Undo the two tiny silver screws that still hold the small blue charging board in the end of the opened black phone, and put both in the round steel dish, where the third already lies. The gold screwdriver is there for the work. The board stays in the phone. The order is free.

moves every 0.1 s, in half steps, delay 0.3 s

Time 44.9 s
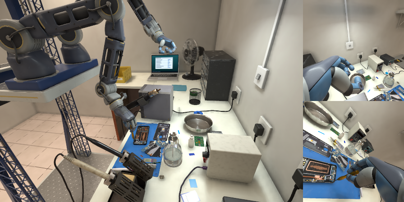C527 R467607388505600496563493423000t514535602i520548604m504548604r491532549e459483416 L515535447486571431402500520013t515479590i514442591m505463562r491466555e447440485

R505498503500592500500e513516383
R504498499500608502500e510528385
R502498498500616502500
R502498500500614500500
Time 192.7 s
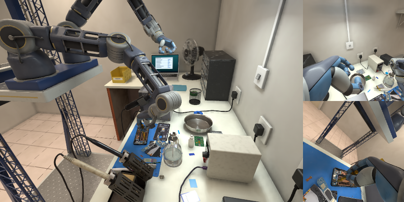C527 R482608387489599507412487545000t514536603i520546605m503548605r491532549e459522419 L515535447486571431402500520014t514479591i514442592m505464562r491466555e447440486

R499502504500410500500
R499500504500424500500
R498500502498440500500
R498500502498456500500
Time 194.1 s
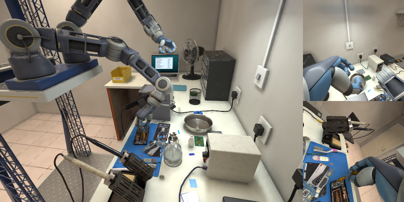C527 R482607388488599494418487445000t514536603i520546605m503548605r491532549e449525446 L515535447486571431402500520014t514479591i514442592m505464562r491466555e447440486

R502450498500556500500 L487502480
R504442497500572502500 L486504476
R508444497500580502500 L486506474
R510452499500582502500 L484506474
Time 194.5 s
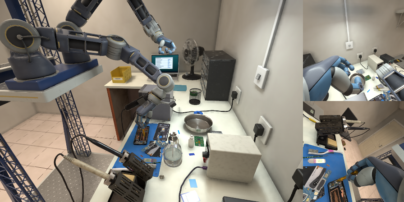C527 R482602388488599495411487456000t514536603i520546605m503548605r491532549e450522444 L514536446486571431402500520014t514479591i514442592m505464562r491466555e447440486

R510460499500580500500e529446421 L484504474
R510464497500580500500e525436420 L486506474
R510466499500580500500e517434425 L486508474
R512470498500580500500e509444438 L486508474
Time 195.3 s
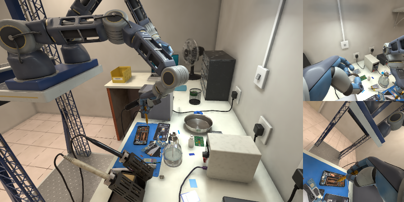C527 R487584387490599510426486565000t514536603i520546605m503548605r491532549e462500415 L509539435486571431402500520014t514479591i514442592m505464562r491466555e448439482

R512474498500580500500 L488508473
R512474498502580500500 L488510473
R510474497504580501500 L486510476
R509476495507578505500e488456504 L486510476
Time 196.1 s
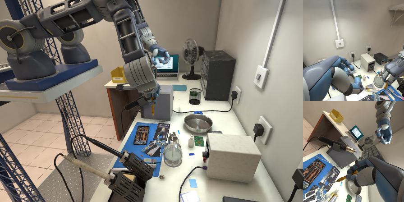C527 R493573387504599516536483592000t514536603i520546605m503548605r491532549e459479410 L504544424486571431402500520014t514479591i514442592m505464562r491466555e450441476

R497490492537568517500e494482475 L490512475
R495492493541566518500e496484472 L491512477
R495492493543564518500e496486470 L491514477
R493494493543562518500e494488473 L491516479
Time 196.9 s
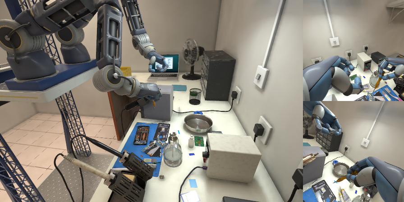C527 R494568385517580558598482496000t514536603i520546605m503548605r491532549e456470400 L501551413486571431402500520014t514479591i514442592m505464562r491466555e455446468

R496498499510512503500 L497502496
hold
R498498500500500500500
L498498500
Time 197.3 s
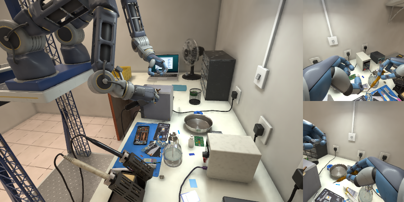C527 R493568384527570567595491471000t514536603i520546605m503548605r491532549e455469397 L500553410486571431402500520014t514479591i514442592m505464562r491466555e456447467

hold
hold
hold
L498498502
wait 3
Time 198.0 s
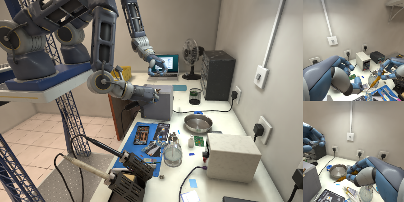C527 R493568384527569567595491471000t514536603i520546605m503548605r491532549e455469397 L500553410486571431402500520014t514479591i514442592m505464562r491466555e456447467

L490524475
L483548452
L482556444
L484552448
L487550451
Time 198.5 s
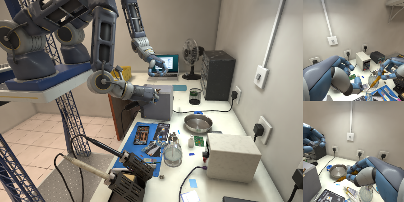C527 R493568384527569567595491471000t514536603i520546605m503548605r491532549e455469397 L499557406486571431402500520014t514479591i514442592m505464562r491466555e459451462

R498498500 L489546455
L491536463e512536458
L492528471
L493520479
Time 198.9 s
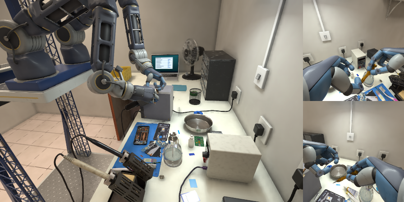C527 R493568384527569567595491471000t514536603i520546605m503548605r491532549e455469397 L497567397486571431402500520014t514479591i514442592m505464562r491466555e463459455

L494512487
L497504492
L497502496
hold
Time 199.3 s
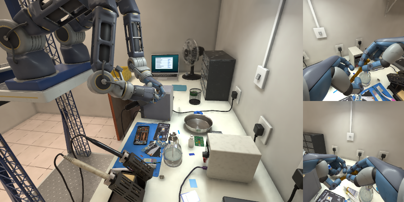C527 R493568384527569567595491471000t514536603i520546605m503548605r491532549e455469397 L495574390486571431402500520014t514479591i514442592m505464562r491466555e465466447

hold
hold
Lt500496500i500505500
hold
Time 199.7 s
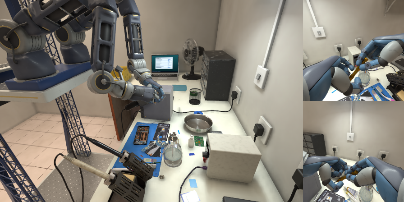C527 R493568384527569567595491471000t514536603i520546605m503548605r491532549e455469397 L495575389486571431402500520014t514479591i514442592m505464562r491466555e465466447

Li501505500
Lt501497500i501505500
Li501505500
Lt500502500i500505500
Lt499504500i500505500
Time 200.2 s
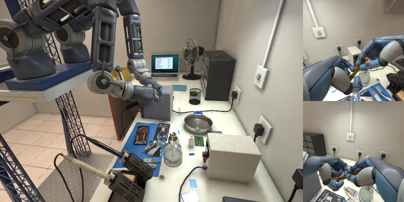C527 R493568384527569567595491471000t514536603i520546605m503548605r491532549e455469397 L495575389486571431402500520008t514476591i515447592m505464562r491466555e465466447

Lt500500499i500501499
Lt500496498i500503497m500500499r500500499
Lt501492497i501505496m500500497r500500497
Lt501493497i502506496
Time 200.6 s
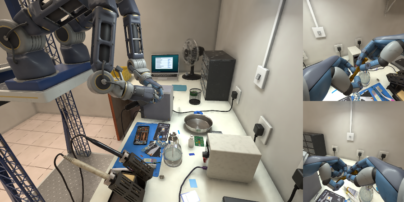C527 R493568384527569567595491471000t514536603i520546605m503548605r491532549e455469397 L495575389486571431402500520006t514477591i515452592m505464562r491466555e465466447

Lt501494498i501506497m500500497
Lt501494498i501506498m500500497r500500498
Lr500500498
Lt500493497i501507497m500500497r500500498
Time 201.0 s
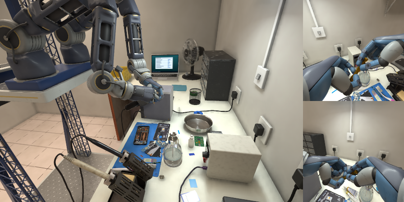C527 R493568384527569567595491471000t514536603i520546605m503548605r491532549e455469397 L495575389486571431402500520001t515472589i516453590m506464560r491466553e465466447

Lr500500498
Lt500492497i501507497m500500497r500499498
Lr500499498
hold
Lm500499499r500499498
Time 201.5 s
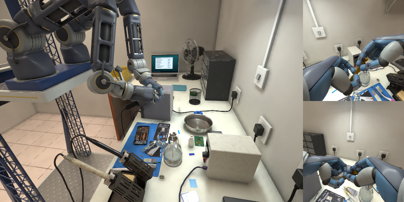C527 R493568384527569567595491471000t514536603i520546605m503548605r491532549e455469397 L495575389486571431402500520001t515472590i516454591m506463555r491466549e465466447

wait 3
Rt499506498i499496499m501495498
Rt501500500i500499500m500499500
Rt500498500i500502500m500502500
Rt500496500i500504500m499504500
Rt499490500i501511500m500510500r500500502
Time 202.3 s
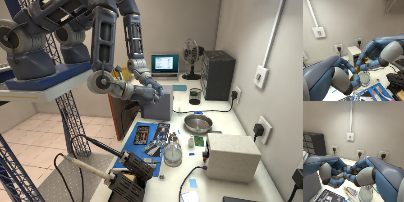C527 R493568384527569567595491471000t514535603i520546605m503548605r491532549e455469397 L495575389486571431402500520001t515472590i516454591m506463553r491464547e465466447

Rt498487501i501512500m501511500r500501504
Rt498489501i500508500m502507500
Rt499494501i499503500m502501500r500502503
Ri499500500r500501503
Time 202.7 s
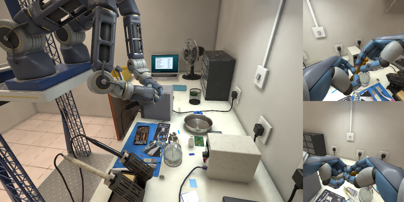C527 R493568384527569567595491471012t514529603i521553605m503555605r491532550e455469397 L495575389486571431402500520001t514472590i516454591m506463553r491464547e465466447

Rr500501502
hold
Rt500501500
hold
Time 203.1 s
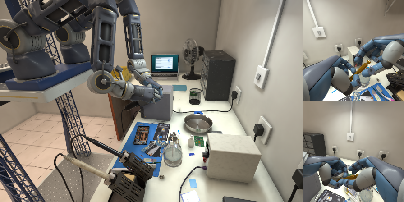C527 R493568384527569567595491471025t513520605i520558605m505558605r491533555e455469397 L495575389486571431402500520001t514471590i516454591m506463553r491464547e465466447

hold
R490480483
R478460463
R463440441e477460469
R449428427e470452462
R438424422e463450457
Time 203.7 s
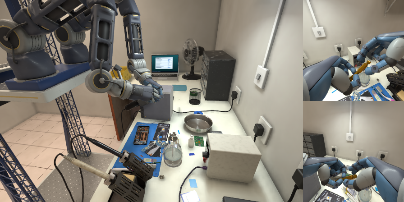C527 R491564380527569567595491471024t513521605i520558605m505558605r491534555e453465394 L495575389486571431402500520001t514471590i516454591m506463553r491464547e465466447

R430426423e461454453 L496500499
R425430426e461458453 L489508494506506497500
R423432426e461462453 L478518485511512494500
R419438427e459468453 L464530477519518489500
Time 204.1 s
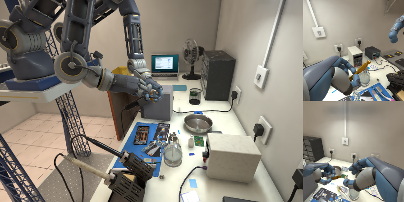C527 R479548364527569567595491470024t513521605i520558605m505558605r491534555e446455385 L495575389486571431402500520001t514471590i516454591m506463553r491464547e465466447

R415440429e459472453 L455542470524524486500
R411440432e459476453 L446554463528530484500
R412444434e459480453 L442564462532532483500
R419452441e461486457 L442572462532530483500
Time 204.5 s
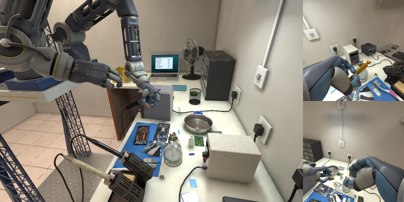C527 R462535348527569567595491470024t513521605i520558605m505558605r491534555e437447375 L488582384483580443406504533001t514471590i516454591m506463553r491464547e463469437

R430460451e458482460 L444574462530530484500
R446470465e455478466 L448580465528528484500
R460478477e466486477 L453584468524524486500
R480488489e484496490 L460584475521520489500
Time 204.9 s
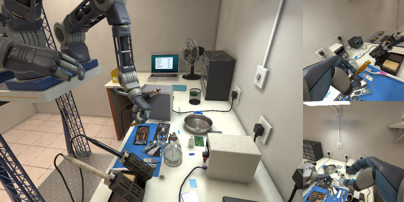C527 R445524335527569567595491471024t513521605i520558605m505558605r491534555e428443366 L476598376483593467417504555001t514471590i516454591m506463553r491464547e456477418

L469580482515516492500
L478572489511510494500
R498498502 L487562494505504495500
L493546497502502498500
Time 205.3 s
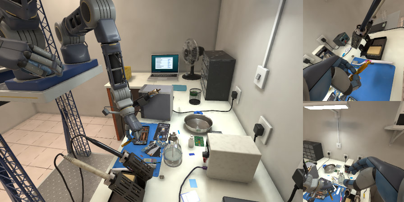C527 R440522331527569567595491471024t513521605i520558605m505558605r491534555e423441363 L468617371487598484427501568001t514471590i516454591m506463553r491464547e448492404

L498532500
L498514500
L498504500
L498498500500500498500
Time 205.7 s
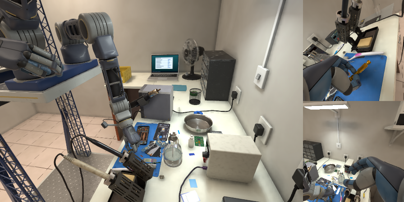C527 R440521331527569567595491471024t513521605i520558605m505558605r491534555e423441363 L466628370488599488429500570001t514471590i516454591m506463553r491464547e446502401

hold
hold
hold
hold
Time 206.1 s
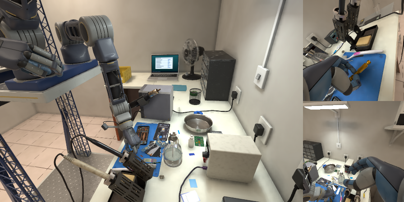C527 R440522331527569567595491471024t513521605i520558605m505558605r491534555e423441363 L466629370489599488429501570001t514471590i516454591m506463553r491464547e445503401

L500506500
L500512500
L498514502
L498510502
L498506500
L498504500t502492496m500500499r500499500
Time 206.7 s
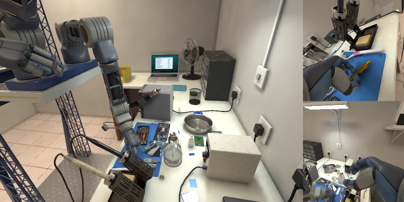C527 R440522331527569567595491471024t513521605i520558605m505558605r491534555e423441363 L467630370489599488429501570001t514471590i516454591m506463553r491464547e445505401

hold
hold
hold
hold
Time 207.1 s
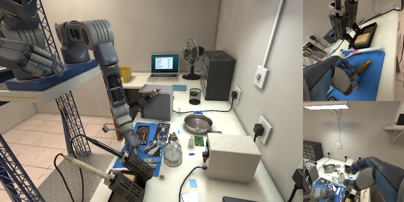C527 R440521331527569567595491471024t513521605i520558605m505558605r491534555e423441363 L466632370489599488429501570000t514471590i516454591m506463553r491464547e446507401

hold
Lt501495497i501505497
Lt500498499i500502499
Lt500501500i500499500
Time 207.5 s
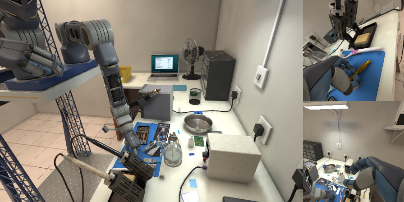C527 R440522331527569567595491471024t513521605i520558605m505558605r491534555e423441363 L466632370489599488429501570000t515471590i516454591m506463552r491463547e446507401

Lt500503500i500497500
Lt500505500i499495500
Lt500508502i499490500m500501504r500501504
Lt500505501m500502506r500503505
Lt500501500i499495500m500502506r500502505
Lt500499500m500500505r500501505
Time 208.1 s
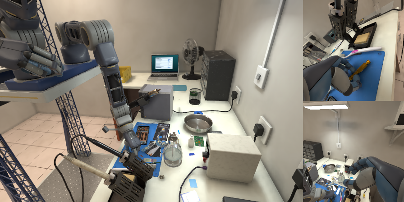C527 R440522331527569567595491471024t513521605i520558605m505558605r491534555e423441363 L466633370489599488429501570006t514475590i515451591m506463552r491463547e446507401

Lm500499504
hold
Lm500499502r500500501
hold
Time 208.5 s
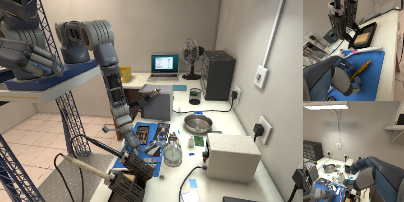C527 R440522331527569567595491471024t513521605i520558605m505558605r491534555e423441363 L466633370489599488429501570011t514478590i514444591m506465559r491466553e445507401

L498496502
L498480502
L500460502
L500438502e493440497
L499418504502498500500
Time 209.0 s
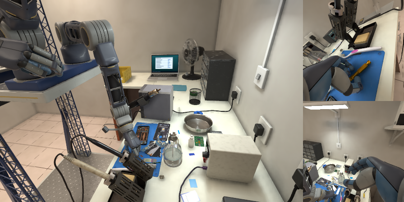C527 R440522331527569567595491471024t513521605i520558605m505558605r491534555e423441363 L466632370489599488429501570011t514477591i514444591m506463562r491466555e446507401

L499394506
L502376512504496497500
L503366518506492497500
L501360522505490495500
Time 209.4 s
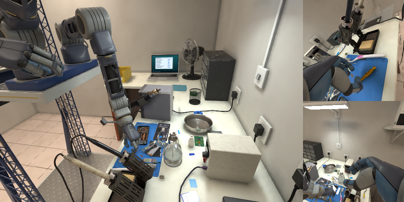C527 R440522331527569567595491471024t513521605i520558605m505558605r491534555e423441363 L466617371489599488428500570011t514477591i514444591m506463562r491466555e444488401

L502358528507488495500
L505360536509486495500
L515366546509482493500
L529376559509480493500
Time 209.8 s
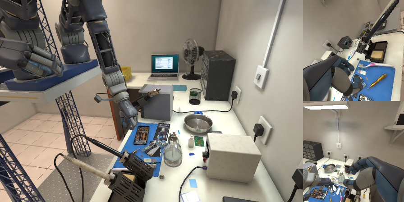C527 R440522331527569567595491471024t513521605i520558605m505558605r491534555e423441363 L467592374492599490425500566011t514477591i514444591m506463562r491466555e438467405

L547392572509478495500
L563412586508476497500
L578434596504476497500
L588454603502478498500
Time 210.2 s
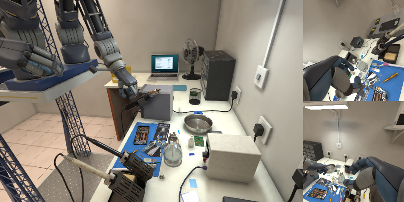C527 R440522331527569567595491471024t513521605i520558605m505558605r491534555e423441363 L471563384498600496417500556011t514477591i514444591m506463562r491466555e424441416

L592474606500478500500
L592488608498480500500
L588502608494482501500
L582512609490484501500e574520592
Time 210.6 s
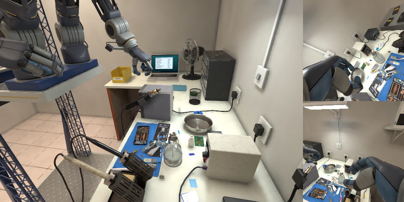C527 R440522332527569567595491471024t513521605i520558605m505558605r491534555e423441363 L488548404500600499408500540011t514477591i514444591m506463562r491466555e425432431

L576520608486486502500e571528603
L570526605484490502500e568536620
L565532604482490505500e562548638
L564536606480490505500e553560656
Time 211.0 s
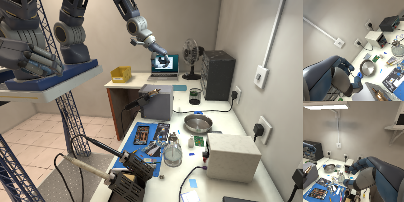C527 R440521332527569567595491471024t513521605i520558605m505558605r491534555e423441363 L507548427499600495404500527011t514477591i514444591m506463562r491466555e439434449

L560540607478492503500
L555542603478494503500
L555542601478494503500
L550540596478494503500
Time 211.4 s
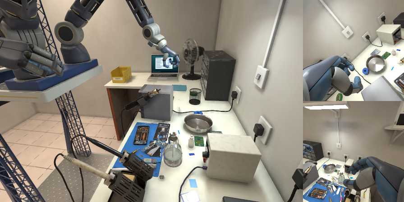C527 R440521332527569567595491471024t513521605i520558605m505558605r491534555e423441363 L524556452496598481402500519011t514477591i514444591m506463562r491466555e455449488

L545538588480494503500
L535530572484496500500
L524522551486498500500
R496498499 L512512527
